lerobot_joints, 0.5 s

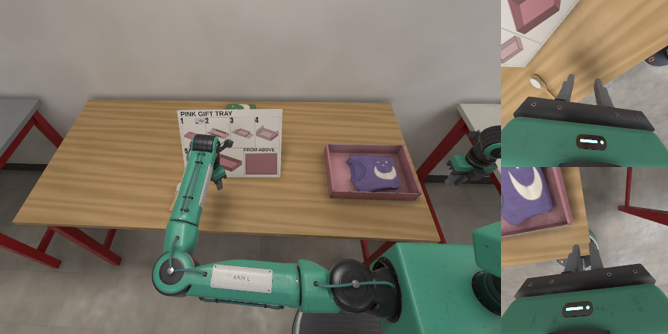R joints 98 51 -85 126 101 -96 75, 450 -199 987, 0 0 -100, -1 -100 0, 19. L joints 97 91 -90 98 91 -97 -43, 449 629 950, -1 -1 -100, -76 -64 1, 40. Torso joints 554. Base. Camera -64 441 1777, 58 6 -81, 5 -100 -4
{"right_j1.pos": 98.3, "right_j2.pos": 51.4, "right_j3.pos": -85.4, "right_j4.pos": 125.5, "right_j5.pos": 100.6, "right_j6.pos": -95.9, "right_j7.pos": 75.3, "right_grip.pos": 17, "left_j1.pos": 97.1, "left_j2.pos": 91.3, "left_j3.pos": -90.1, "left_j4.pos": 97.6, "left_j5.pos": 91.3, "left_j6.pos": -97.4, "left_j7.pos": -43.4, "left_grip.pos": 36, "t1.pos": 553.7, "forward.pos": 0.0, "left.pos": 0.0, "turn_left.pos": 0.0}

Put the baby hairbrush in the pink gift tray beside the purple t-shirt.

{"right_j1.pos": 98.3, "right_j2.pos": 51.4, "right_j3.pos": -85.4, "right_j4.pos": 125.5, "right_j5.pos": 100.6, "right_j6.pos": -95.9, "right_j7.pos": 75.3, "right_grip.pos": 17, "left_j1.pos": 93.3, "left_j2.pos": 90.9, "left_j3.pos": -89.4, "left_j4.pos": 80.7, "left_j5.pos": 89.9, "left_j6.pos": -94.1, "left_j7.pos": -39.0, "left_grip.pos": 36, "t1.pos": 553.7, "forward.pos": 0.0, "left.pos": -0.2, "turn_left.pos": 0.0}
